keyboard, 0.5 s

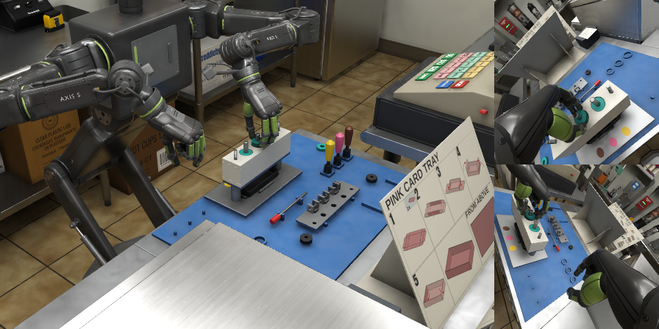R -127 688 1067, 0 100 0, 100 0 -5, 15, tips 15 26 124, 15 68 125, 6 44 74, -10 40 66, -22 39 60. L 32 750 1269, -3 100 1, -67 -3 74, 24, tips 15 -27 124, 24 -66 125, 6 -65 125, -10 -43 56, -22 -42 51. Base. Camera 908, 0 55 84, 100 0 0

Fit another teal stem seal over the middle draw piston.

R> x1 L> f3 w1 z8 thumb -2 15 2 index 1 -11 2 middle -1 -7 1
